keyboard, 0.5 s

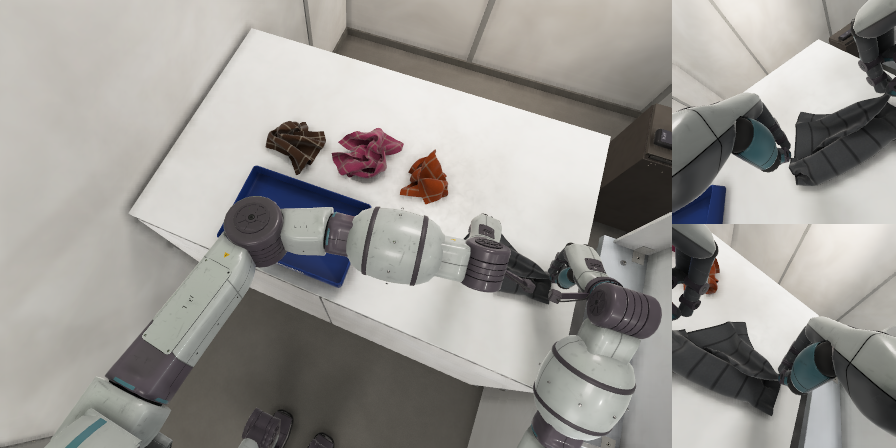R 496 922 216, 0 100 1, 32 -1 95, 0, tips 19 52 151, 25 67 154, 9 55 79. L 306 919 282, -1 100 0, -36 0 -93, 0, tips 20 -50 152, 26 -66 155, 9 -54 85. Base. Camera 1847, -4 93 36, 100 4 0

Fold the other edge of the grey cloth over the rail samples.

L> d25 f15 w30 e15 z24 thumb -1 25 2 index -4 -26 0 middle 0 0 7
